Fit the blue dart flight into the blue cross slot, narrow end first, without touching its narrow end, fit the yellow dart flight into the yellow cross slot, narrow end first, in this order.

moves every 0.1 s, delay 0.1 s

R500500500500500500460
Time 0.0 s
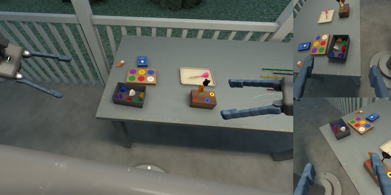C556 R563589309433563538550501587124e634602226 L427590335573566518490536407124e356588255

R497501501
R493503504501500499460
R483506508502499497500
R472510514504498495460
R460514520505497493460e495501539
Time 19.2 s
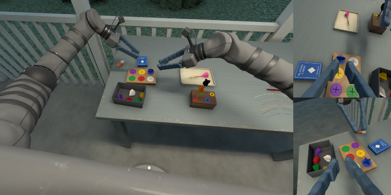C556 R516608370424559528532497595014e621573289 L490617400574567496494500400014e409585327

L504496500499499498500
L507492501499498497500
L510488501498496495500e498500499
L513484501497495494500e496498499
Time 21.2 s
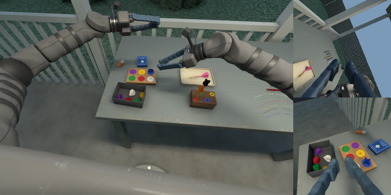C556 R516608370424558528532497595014e621573289 L514571399598502522511409461014e394574324

L487494515444481475500e482490491
L482500514443481474500e481489490
L480504511443481474500
L477510506443482475500
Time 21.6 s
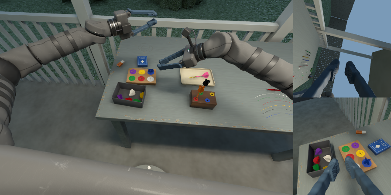C556 R516608370424558528532497595014e621573289 L510570404590497543486404522014e388570321

L476518501442482477500
L475526495442482478500
L476534488443482480500
L476543481444482482500
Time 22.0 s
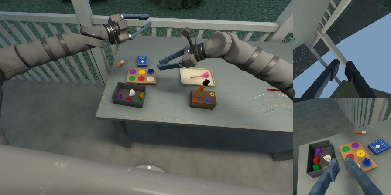C556 R516608370424558528532497595014e621573289 L502577404580509559457442569014e381567317

L476547473445482485500
L477552465446482488500
L478553458448482490500
L479553452451483493500
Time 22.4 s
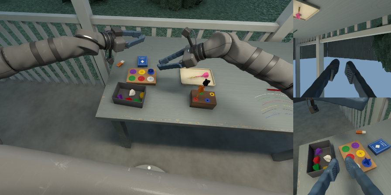C556 R516608370424558528532497595014e621573289 L494593394571535561436496577014e376564312

L480550447454484495500
L481546444457485497500
L481542442460486499500
L483537443464487500500
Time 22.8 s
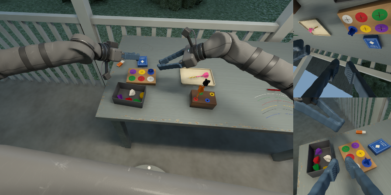C556 R516608370424558528532497595014e621573289 L487608377563560550424532557014e371562308

L483532445467489501500
L485527448471490502500
L486522454475492503500
L489517460479493503500
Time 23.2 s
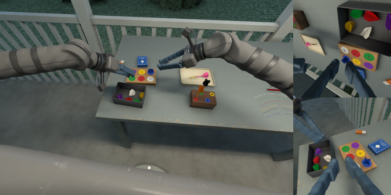C556 R516608370424558528532497595014e621573289 L481618360556575534418546534014e368560305

L491513467483495502500
L493509474487496502500
L495506482491497502500
hold
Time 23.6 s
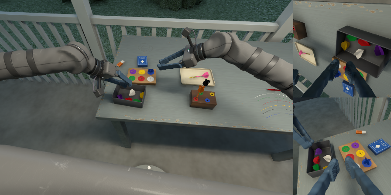C556 R516608370424558528532497595014e621573289 L478621350553581524415549521014e367559304

L499502496
hold
hold
L500500500500500500495
L501503500
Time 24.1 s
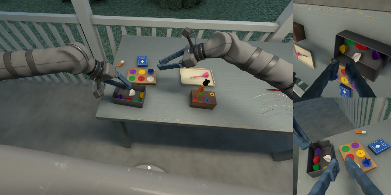C556 R516608370424558528532497595014e621573289 L478622349552582523415548520014e367559304

L502506501
L503510501
L503513502
L503514501
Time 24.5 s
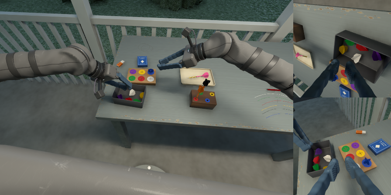C556 R516608370424559528532497595014e621573289 L479624349552582523415548520014e368560304

L503515502
L504514502
L504515502
L504513501
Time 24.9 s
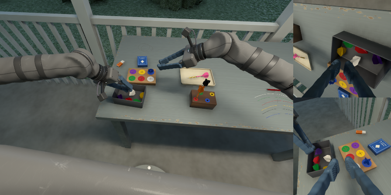C556 R516608370424559528532497595014e621573289 L480629350552582523415548520008e369562306

L503511501
L502507501
hold
hold
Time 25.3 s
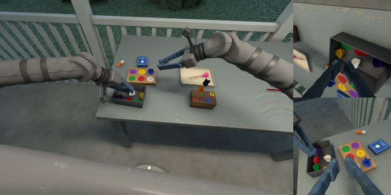C556 R516608370424559528532497595014e621573289 L481632350552582523415548520008e370564306

hold
L501503500502499499500
L503507501505497499500
L506514501510494498500
L510519502514491498500
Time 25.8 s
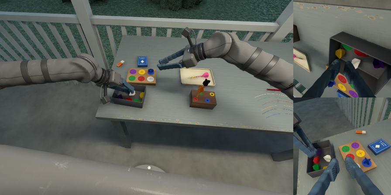C556 R516608370424558528532497595014e621573289 L481633350552581526415548519008e370566306

L514523503517490497500
L517525505518489496500e512540498
L518525508515491496500e515538501
L518524511510494497500
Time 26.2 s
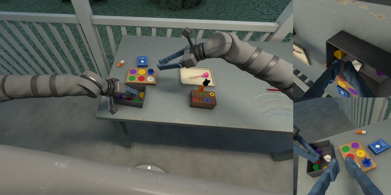C556 R516608370424558528532497595014e621573289 L486641352551573545414548519008e373577305

L514520512
L511516511
L507511508
L506508506
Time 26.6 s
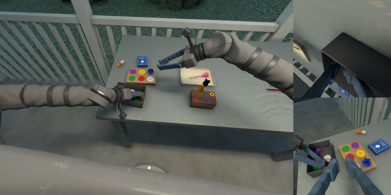C556 R516608370424559528532497595014e621573289 L491647355550569552415548518008e378583307

hold
hold
hold
hold
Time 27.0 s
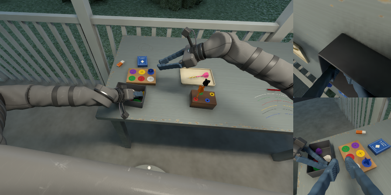C556 R516608370424559528532497595014e621573289 L492648356550569552415548519008e379584308

L500500501500500500492
hold
hold
L500500500
hold
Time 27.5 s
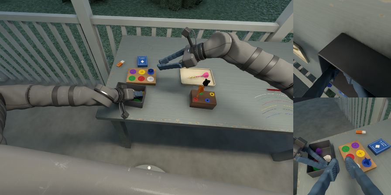C556 R516608370424558528532497595014e621573289 L492648356550569552415548519008e379584308

hold
hold
hold
hold
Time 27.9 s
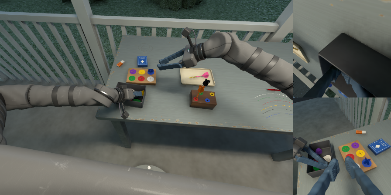C556 R516608370424558528532497595014e621573289 L492648356550569552415548519000e379584308

hold
L499495499
L498488497
L495475495
L494464494
